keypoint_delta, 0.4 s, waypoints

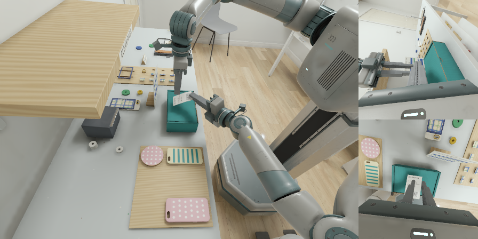R 29 461 576, 0 100 0, -4 0 100, 22. L 100 478 557, -57 19 80, 34 94 2, 0. Base. Camera 1410, 6 75 66, 100 -8 0

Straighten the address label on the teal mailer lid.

R503547489500499500501499500 L504538504501495502504504503 B500500500
